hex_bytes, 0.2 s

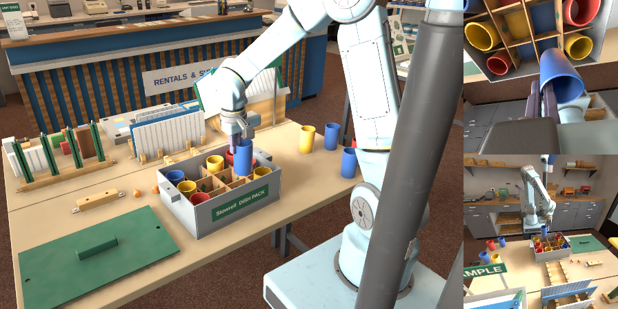R -5 449 817, 1 100 0, 81 -1 58, 4. Base. Camera 661, -1 50 87, 100 3 0

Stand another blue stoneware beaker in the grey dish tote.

7F77F3845800800800FFF800800800
